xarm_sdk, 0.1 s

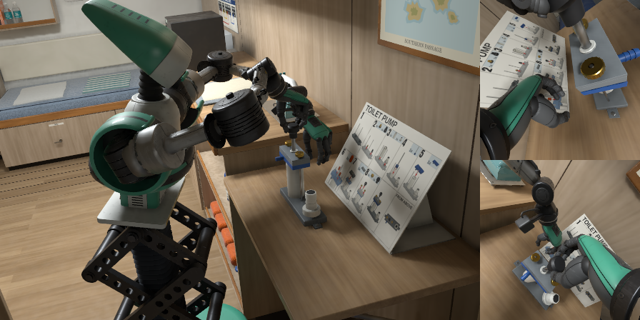R 424 137 1055, 2 1 -100, 77 64 2, 31, tips 15 23 124, 23 69 125, 5 69 125, -10 43 56, -22 42 50. L 493 221 905, 0 0 -100, -63 78 0, 34, tips 16 -22 124, 24 -71 126, 6 -72 126, -10 -40 66, -22 -39 59. Base. Camera 434 -1132 1550, -13 90 -42, 99 9 -10
right.set_servo_cartesian([424.2, 137.2, 1054.9, 178.8, 0.2, 129.9])
right.set_gripper_position(275)
right.move_thumb(15.3, 22.9, 124.1)
right.move_index(22.9, 69.3, 125.3)
right.move_middle(5.0, 68.7, 125.0)
right.move_ring(-10.0, 43.2, 55.6)
right.move_little(-21.7, 41.6, 50.5)
left.set_servo_cartesian([492.8, 221.1, 905.2, -179.9, -0.3, -141.0])
left.set_gripper_position(305)
left.move_thumb(15.6, -22.0, 124.4)
left.move_index(24.0, -71.3, 125.6)
left.move_middle(6.1, -71.7, 125.6)
left.move_ring(-9.7, -40.1, 65.7)
left.move_little(-21.7, -39.1, 59.3)
base.move(0.0, 0.0, 0.0)

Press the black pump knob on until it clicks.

right.set_servo_cartesian([424.0, 136.6, 1049.8, 178.9, 0.2, 129.9])
right.set_gripper_position(141)
right.move_thumb(19.4, 60.2, 110.0)
right.move_index(20.6, 48.0, 118.3)
right.move_middle(5.2, 50.5, 117.7)
right.move_ring(-10.1, 43.5, 55.4)
right.move_little(-21.1, 40.8, 51.0)
left.set_servo_cartesian([493.3, 221.2, 904.8, -179.9, -0.3, -141.0])
left.set_gripper_position(304)
left.move_thumb(15.4, -22.2, 124.4)
left.move_middle(5.9, -71.4, 125.8)
left.move_ring(-9.8, -40.4, 64.8)
left.move_little(-21.5, -39.1, 59.4)
